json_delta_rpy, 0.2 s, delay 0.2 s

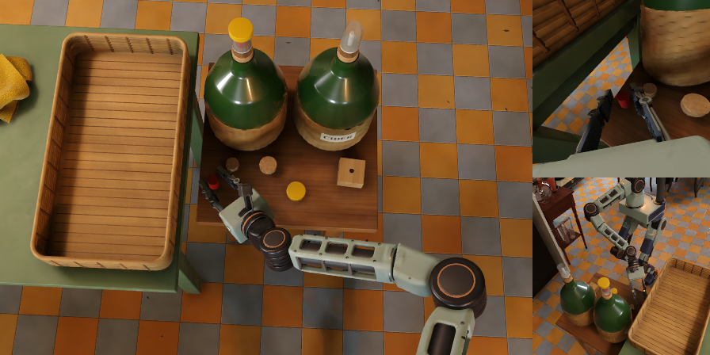R 538 461 57, 51 67 -54, 80 -60 1, 39. Camera 169 233 1432, 28 8 -96, 27 -96 0

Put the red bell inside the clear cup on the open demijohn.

{"arm": {"grip": 0.14}}
